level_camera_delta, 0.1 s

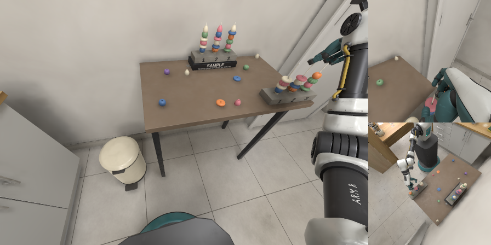R 502 229 504, -29 88 37, 78 0 62, 31, tips 16 15 108, 16 79 108, 6 44 74, -10 40 66, -22 39 60. Base. Head -14 37. Camera 409, 5 79 62, 100 -6 0

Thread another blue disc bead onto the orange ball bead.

R471487516500498500500i499500500m500500500r500500500l500500500 B500500500
